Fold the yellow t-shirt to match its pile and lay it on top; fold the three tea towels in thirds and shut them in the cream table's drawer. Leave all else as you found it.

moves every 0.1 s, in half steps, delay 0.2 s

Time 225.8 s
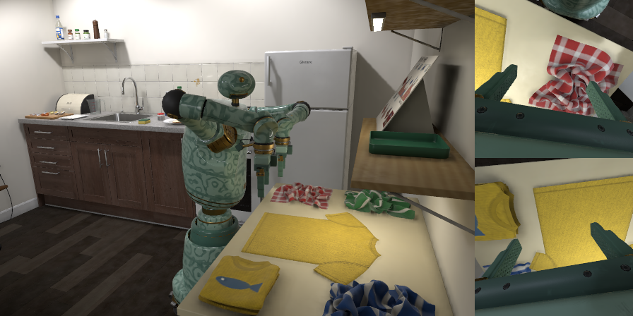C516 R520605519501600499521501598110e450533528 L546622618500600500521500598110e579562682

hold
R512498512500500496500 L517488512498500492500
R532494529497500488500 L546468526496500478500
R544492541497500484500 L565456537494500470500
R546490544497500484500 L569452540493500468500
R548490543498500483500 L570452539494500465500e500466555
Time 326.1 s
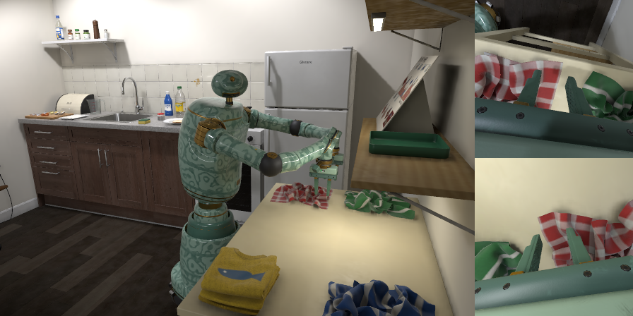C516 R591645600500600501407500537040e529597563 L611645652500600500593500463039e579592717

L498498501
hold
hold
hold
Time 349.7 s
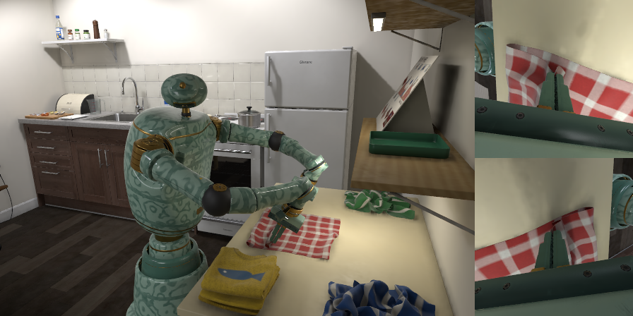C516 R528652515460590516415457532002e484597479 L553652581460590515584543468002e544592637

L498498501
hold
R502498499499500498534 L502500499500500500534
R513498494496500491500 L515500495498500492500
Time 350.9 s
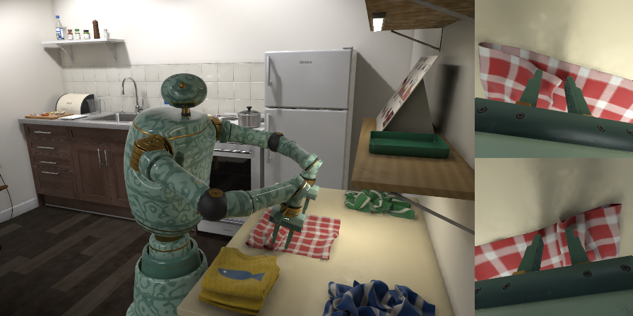C516 R534654513481598507408480535036e480600475 L559654578482598507592520465036e543593642

R556500482493500481500e507512514 L557498479493500481500
R561494479496500487500e518506523 L561492479494500487500
R561486479496500493503 L560484482496500493503
R557472481498500496500 L557470485
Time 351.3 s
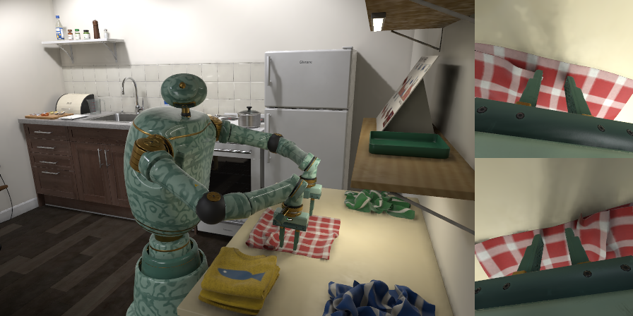C516 R544655509497600501407497535036e481602477 L569654575498600501594502465036e543595641

R556464482 L556464486
R555466480 L556466486
R557472479499500498500 L558474487501500497500
R560476477 L562478485
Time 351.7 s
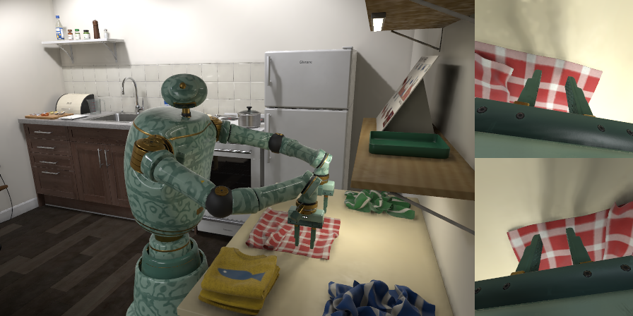C516 R556649505499600500406499535039e488597485 L581649571499600500594501465039e544591632

R555482480 L557482485
R534488488 L536488491
hold
hold
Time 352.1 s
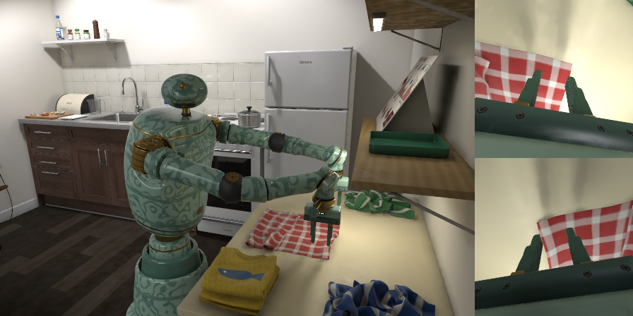C516 R567645501499600500406499535039e496590496 L594645568499600500593501465039e542588619

hold
R469492510499500498492
R437484522500500500485
R418484524
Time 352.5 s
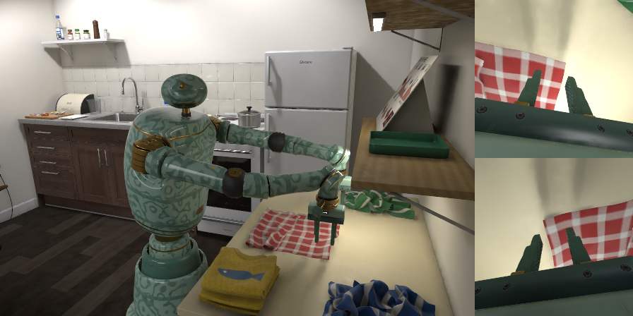C516 R568645501500600500406500535038e494592493 L594645568500600500593500464039e542588619

R419488526501500502493
R418490529
R418494529501500502496
R418496529
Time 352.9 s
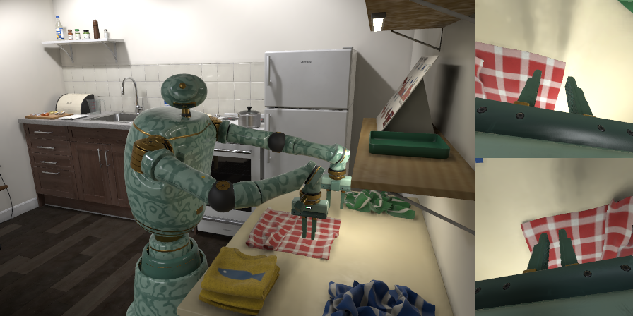C516 R552642506501600499406501535017e484596478 L594645568500600500593500465039e543588619

R418498529
R417502530
R417504530502500504496
R418506529
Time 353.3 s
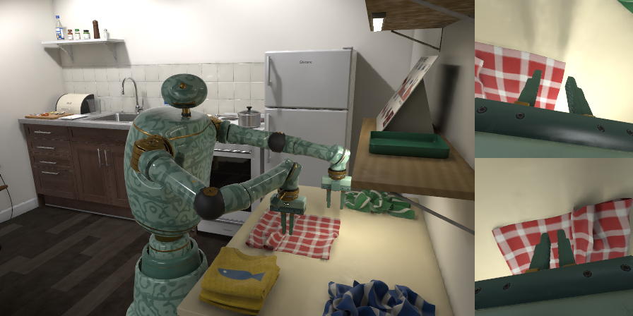C516 R536641512501600499407501535013e476596469 L594645568500600500593500465039e542588619

R425510528
R428524526
R436542524
R462558514
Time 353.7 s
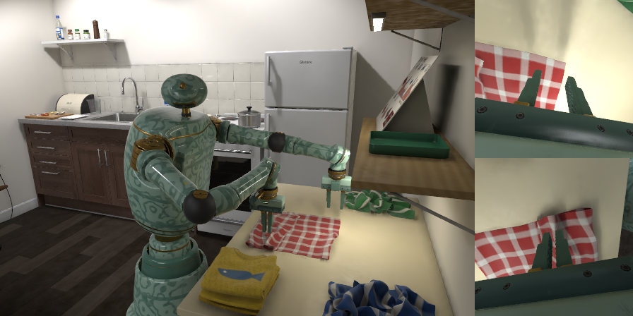C516 R520643518501600500407501536008e470597464 L594645568500600500593500465039e542588619

R491564504
R513544496
R527516491e503518512
R533502490
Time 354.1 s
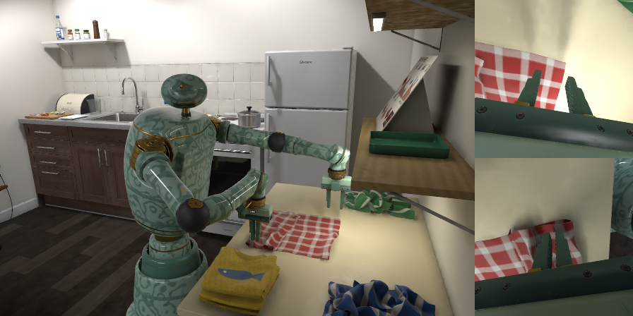C516 R514656520499600500407499536008e467604465 L594645568500600500594500465039e543588619

R531500491
R533500490
R533498490
R533498490
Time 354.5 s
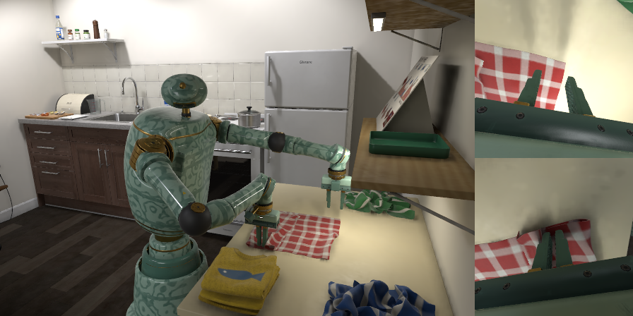C516 R521657518499600500407499535008e469606468 L594645568500600500594500465039e543588619

R533498490
R533500490499500498500
R534498492
R532498493
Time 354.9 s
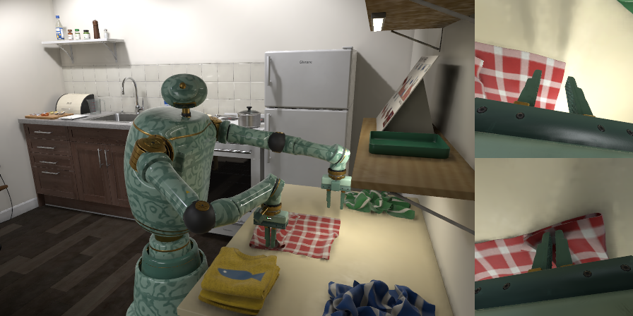C516 R528657516499600500407499535008e473605470 L594645568500600500594500465039e543588619

R531498491
R531500491
R533500490
R534498492
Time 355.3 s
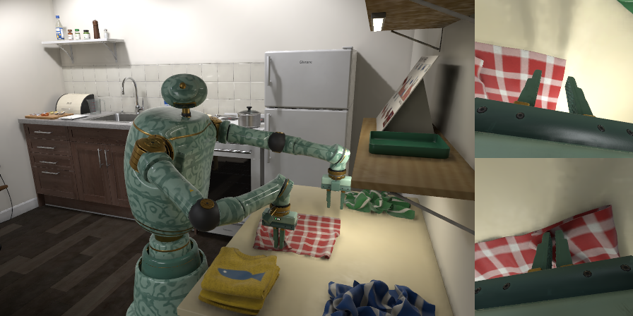C516 R534657514500600500406500535008e475605472 L594645568500600500594500465039e543588619

R536496491499500498511
R545484487
R554472483500500500516
R561466479
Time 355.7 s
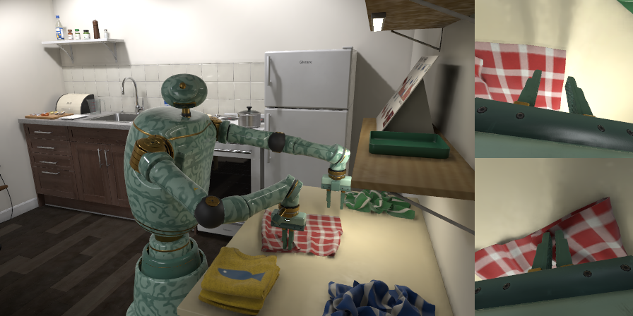C516 R542656512500600500406500535019e480604477 L594645568500600500594500465039e543588619

R562468476499500498506
R562470472
R563472469499500498506
R563474469
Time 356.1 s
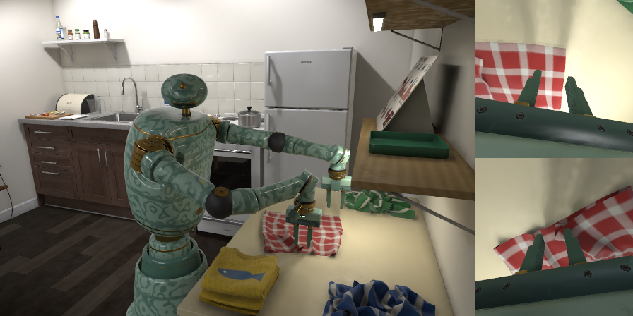C516 R555650507499600500406499535032e488598485 L594645568500600500594500465039e543588619

R559478471
R538486482
hold
R501498497
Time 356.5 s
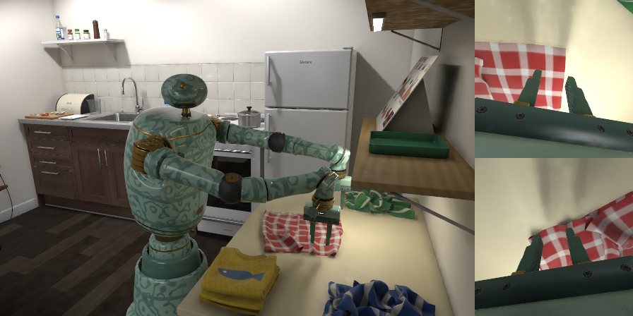C516 R567645501499600501406499535038e496590497 L594645568500600500594500465039e543588619

hold
hold
hold
R496498502 L496498500 B501500500
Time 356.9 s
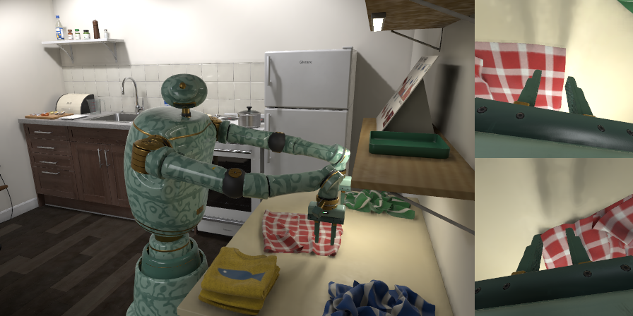C516 R568645500500600500406500535038e496590496 L594645568500600500593500465039e543588619

R491500500 L491498500 B503501500
R484500499 L487500500 B506502500
R479500499 L480500501 B509504500
R475498499 L475500499 B511505501
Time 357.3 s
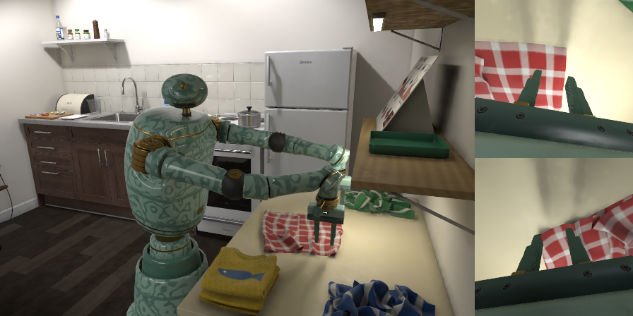C516 R568645500500600500406500535038e496592494 L594644568500600500593500464039e544588621

R473498500 L472500498 B513505501
R470500499 L470500499 B513505501
R472500498 L474500497 B512504500
R475498499 L477498498 B510504500
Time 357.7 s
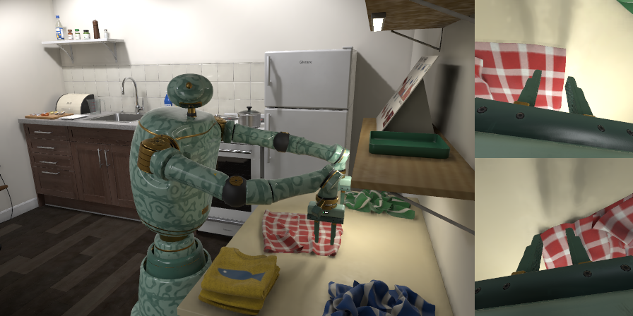C516 R568645500500600500406500535038e497595487 L594645568501600500594499465039e550590626

R480498501 L479496499 B508503500
R487500500 L487498500 B506502500
hold
L497498499
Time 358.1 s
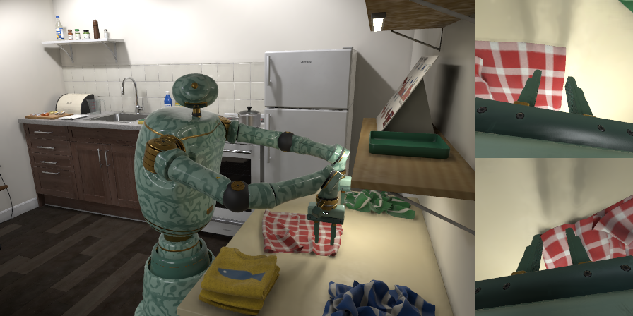C516 R568645500500600500406500535038e498596482 L594645568501600500594500465039e554590629

hold
R498496501
R498498501
hold
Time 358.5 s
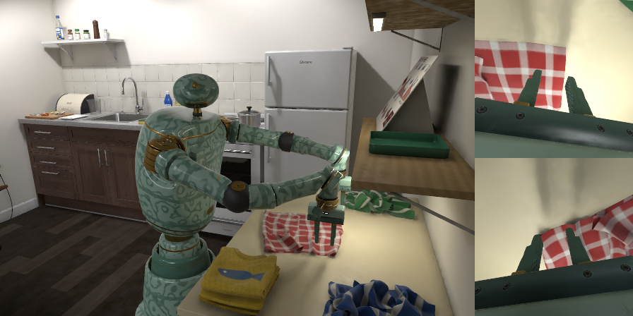C516 R568645500500600500406500535038e498596482 L594644568500600500594500465039e554590629

hold
R500506513500500500489 L503504510500494500496
R500516527500500500477 L507512519501486502492
R500522531 L511518522500484504500
R499522525500500500495 L509522518500484504496
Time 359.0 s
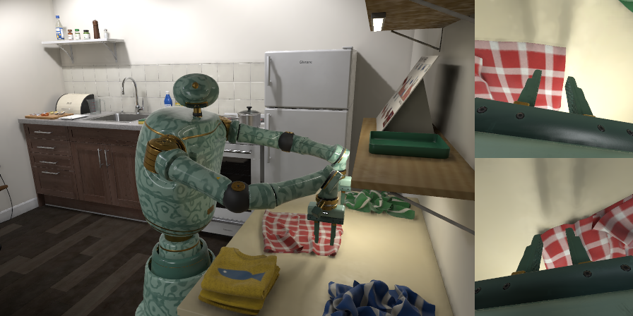C516 R568645501500600500406500535029e498596483 L594645568500600500594500466037e554590629

R498526514 L506526513501482502500
R496528506 L504528509501484502500
R497526504 L505530506501490502500
R496526502 L504530503500496500500
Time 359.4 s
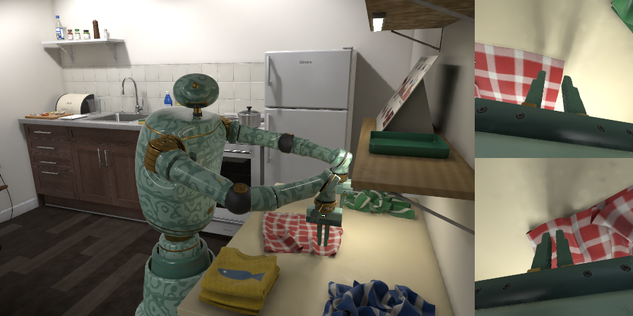C516 R568651506499600500406500535009e499599485 L597650572497600501598503478027e554592630

R496522502 L501528502
R498516501 L501522502
L500512500
R498502501
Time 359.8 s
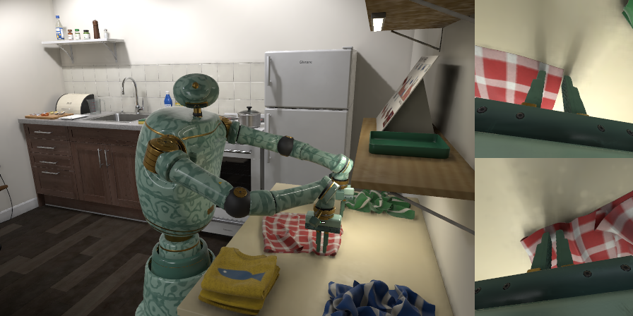C516 R568657506499600500406500535009e498602486 L598657573497600501598504483027e553596628

R500500500499500498497
hold
R500500500500500500507
hold
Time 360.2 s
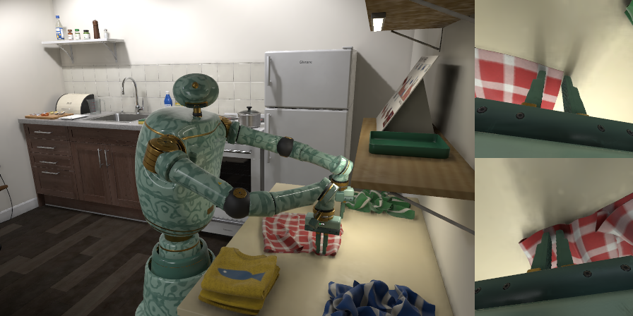C516 R568658506500600500406500535002e498603486 L598657573497600500599503483027e553596628

hold
hold
R490498503 L496504502500500500495
R483498506 L494504501500500500490
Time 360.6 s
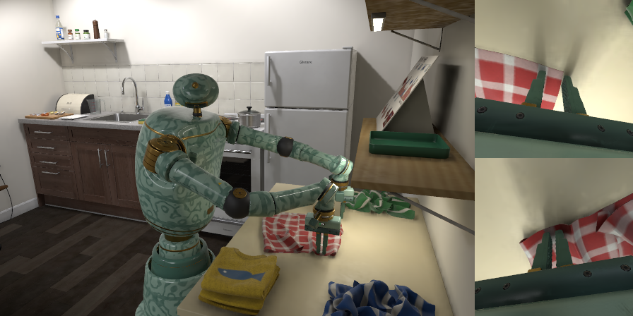C516 R568658506500600500406500535008e498603486 L598657573497600500599503483027e553596628

R480500505 L492504502
R480500505 L492504502501500502496
R481500507 L493504504
R480500505 L492504502501500502495
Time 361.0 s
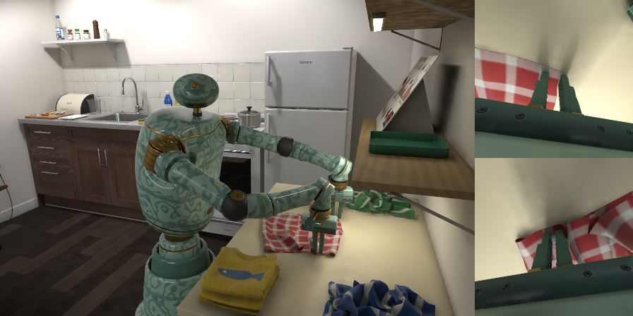C516 R564658508500600500406500535008e496604483 L597657573497600500599503483014e553596629

R480500505 L492504502
R479500508 L492504502500500500497
R479500508 L492504502
R481500507 L493504504
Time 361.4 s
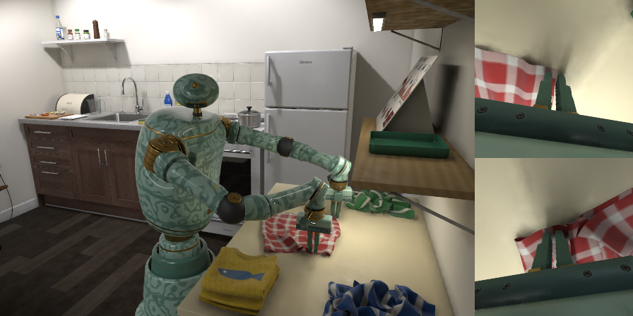C516 R560658509500600499406501535008e493605480 L596657573497600500599503483000e553596630

R480500505 L495504503
R480500505
R481500507
R481500507
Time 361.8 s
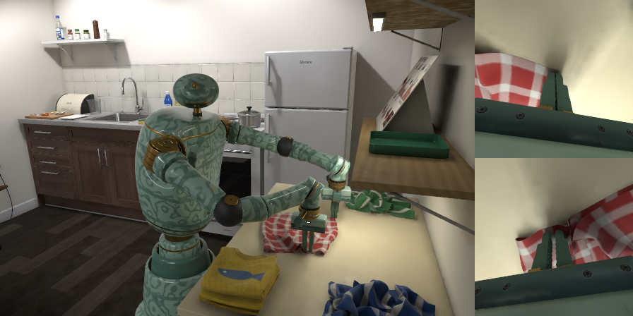C516 R556658510500600499406501535008e491605478 L595657573497600500599503483000e553596631

hold
hold
hold
hold
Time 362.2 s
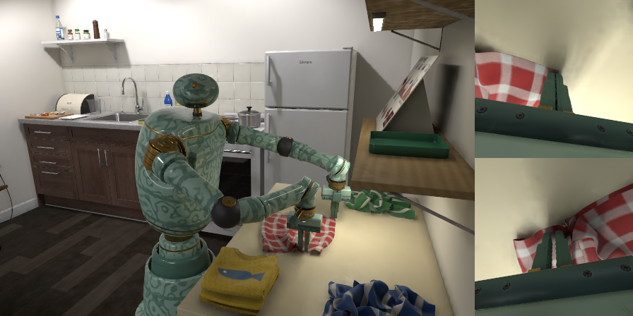C516 R554658511500600500406500535008e490605477 L595657573497600500599503483000e553596631

R504480498500500500505
R510462497500500500510
R517460494
R521470492500500500515
R528478489
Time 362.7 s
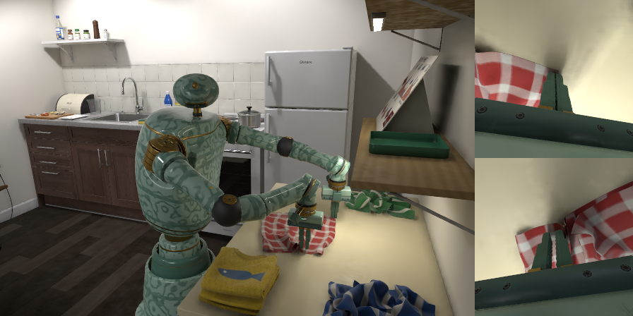C516 R555653511500600500406500535008e492602477 L595657573497600500599503483000e553596631

R533482486500500500504
R541488484
R545492483
R530494488
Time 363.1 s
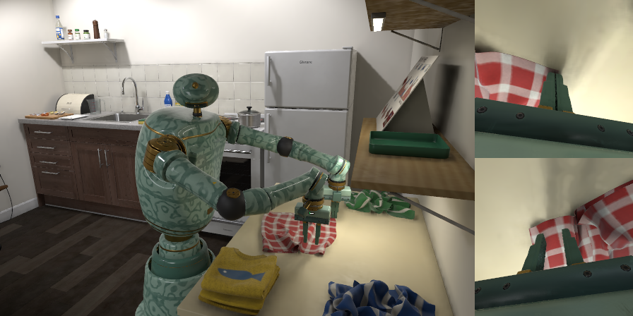C516 R561648508500600500406500535027e496599480 L595657573497600500599503483000e553596631

hold
hold
hold
R504510500500500500504 L498496501501500497507
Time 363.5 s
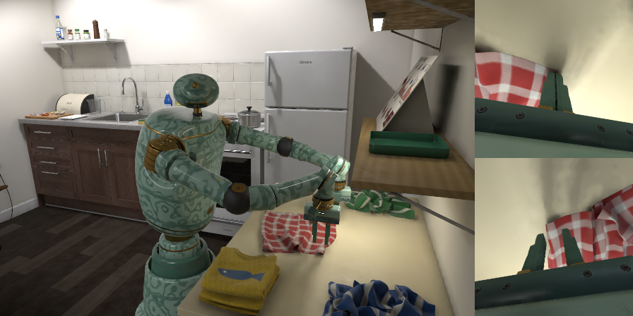C516 R566648506500600500406500535027e498598483 L595657573497600500599503483000e553596631

R508518498500500500506 L498490501500500496517
R505520497 L498486501
R502520499 L496484500499500498519
R500522500 L489484501
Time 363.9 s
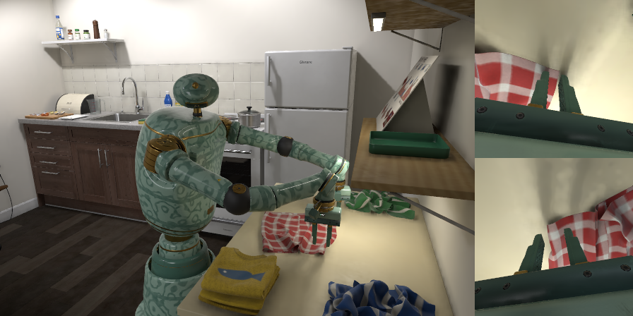C516 R568650505500600500406500535033e498599484 L595656573499600500599501484017e553596632

R500522500 L486488503
R500522500 L488496503
R498520501 L494506501
R498516501 L497518499
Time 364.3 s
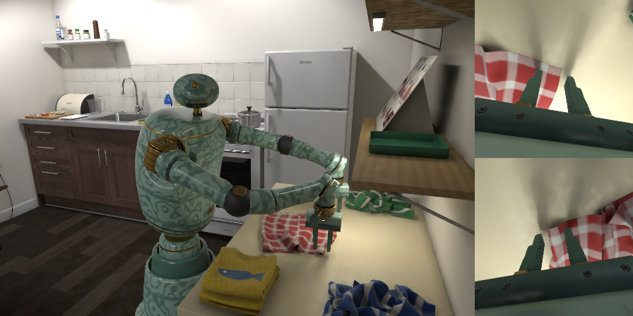C516 R568655505500600500406500535033e498601485 L593654573500600500599500484036e554595635

R500510500 L497526499
R500506500 L498518501
R498504501
hold
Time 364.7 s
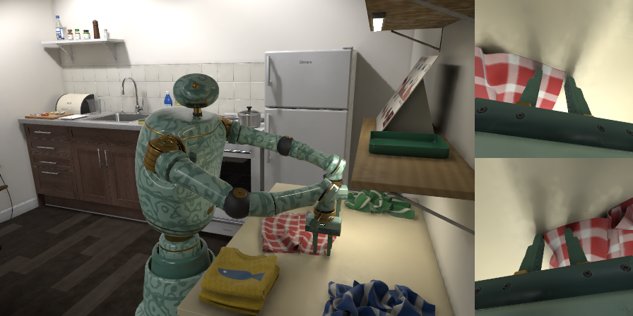C516 R568658505500600500406500535033e498602486 L593657573499600500599500484036e553597634

hold
R496504502500500500495 L496504502501502497493
R495504503500500500491 L494504501501502497490
R494502501 L494504501
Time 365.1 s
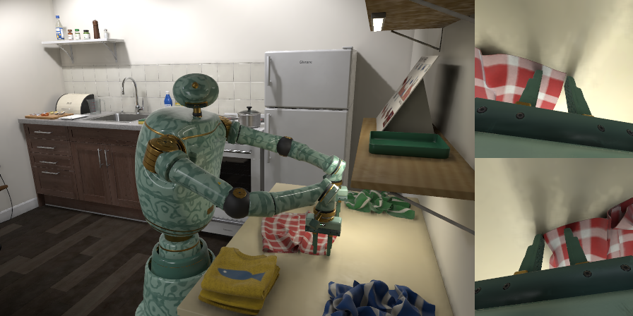C516 R568658505500600500406500535028e498603486 L592657573500600500599500483029e553597634

R494502501500500500494 L494504501500500500493
R492504502 L492504502
R492504502500500500496 L492504502500500500496
R492504502 L493504504
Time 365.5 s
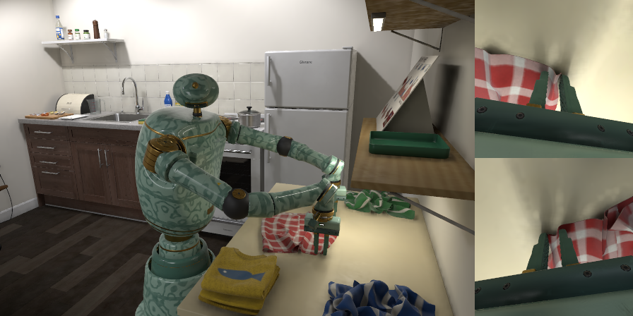C516 R567658506500600500406500535018e497603485 L591657573500600500599500483019e553597635

R494504501500500500495 L495504503500500500495
R492504502 L492504502
R493504504500502500497 L492504502500498500497
R493504504 L492504502
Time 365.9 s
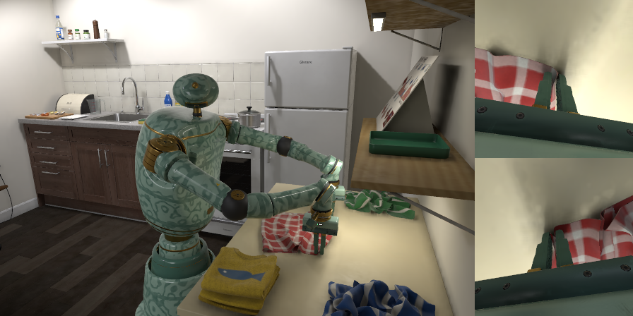C516 R566658506500600500406500535009e496603484 L590657574500600500598500483010e553597636

R494504501501500502505 L494504501500500500504
hold
hold
R497504499500500500497
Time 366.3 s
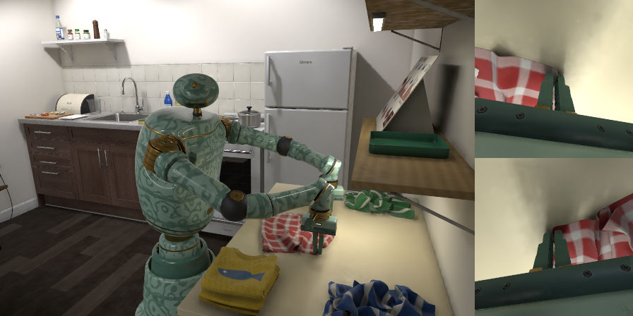C516 R565658507500600500406500535005e496604483 L589657574500600500599499483005e553597637

L498504501500500500495
hold
hold
hold
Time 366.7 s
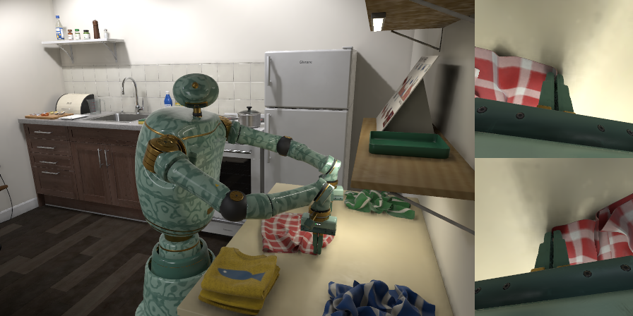C516 R564658507500600500406500535002e496604483 L589657574501600500599499483002e553597637

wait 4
R491472500499500498500 L496476500499512498500
R483440502497500495500 L490450498498524496500
R479418502496500491500 L488428497499528494500
R474418502496500491500 L484424499498522492500
R472418502496500487500 L480420501497514488500
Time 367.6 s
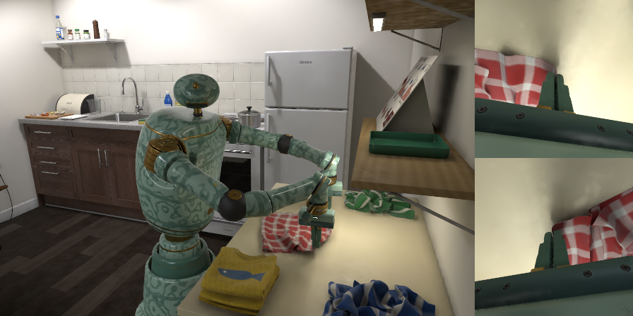C516 R562648507504600498407505535002e494600478 L587649574503600499595496470002e554593640

R466416503494500483500 L473416504495504485500
R463414502494500483500 L467412505494500483500
R464414504494500483500 L464410504493500481500
R472412502493500481500 L469408504494500483500
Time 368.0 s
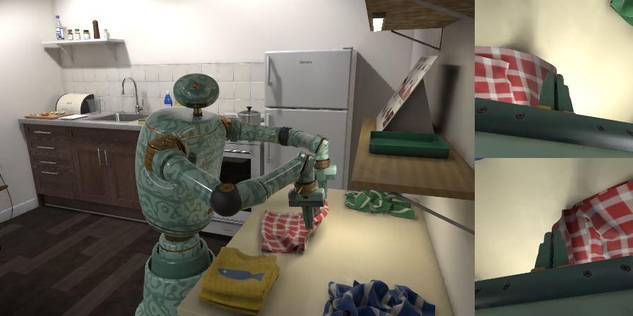C516 R556633507515599495408516535002e490593471 L583634574513599495593486465002e555587645

R479410499491500482500 L474404502494500483500
R489410496493500481500e491454487 L484404499493500481500
R499406494492500479500e494456492 L494404496492500479500
R508406489492500479500 L505404493492500479500
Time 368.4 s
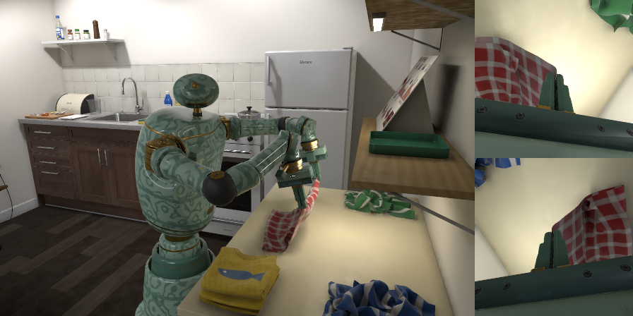C516 R551612508530595489411532533002e486580465 L577611575528595490589470466002e555573652

R514406488492500479500 L511402490492500479500
R517408489492500479500 L516402488492500479500
R519406489492500479500 L519402489492500479500
R522408489492500479500 L521404488492500479500
